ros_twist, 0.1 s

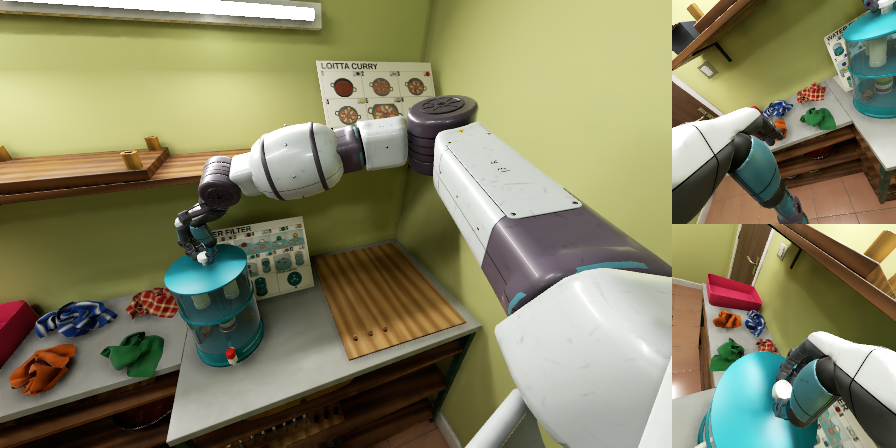R 749 -38 351, 1 0 -100, 86 50 1, 25, tips 21 34 152, 34 80 154, 9 79 154. L 548 371 287, 0 0 -100, -100 0 0, 119, tips 21 13 152, 30 -130 154, 6 -130 154. Base. Head -33 31. Camera 116 -50 762, 72 -47 -51, -55 -84 0

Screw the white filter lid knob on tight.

right_twist: {linear: {x: 0.004, y: -0.007, z: -0.012}, angular: {x: -0.01, y: 0.10, z: -0.53}}
right_gripper: {position: 0.010}
right_thumb: {thumb_x: 0.000, thumb_y: 0.000, thumb_z: 0.000}
right_index: {index_x: 0.000, index_y: 0.000, index_z: 0.000}
right_middle: {middle_x: 0.000, middle_y: 0.000, middle_z: 0.000}
left_twist: {linear: {x: 0.000, y: 0.000, z: 0.000}, angular: {x: 0.00, y: 0.00, z: 0.00}}
left_gripper: {position: 0.119}
left_thumb: {thumb_x: 0.000, thumb_y: 0.000, thumb_z: 0.000}
left_index: {index_x: 0.000, index_y: 0.000, index_z: 0.000}
left_middle: {middle_x: 0.000, middle_y: 0.000, middle_z: 0.000}
cmd_vel: {linear: {x: 0.000, y: 0.000}, angular: {z: 0.00}}
head: {pan: 0.00, tilt: 0.00}
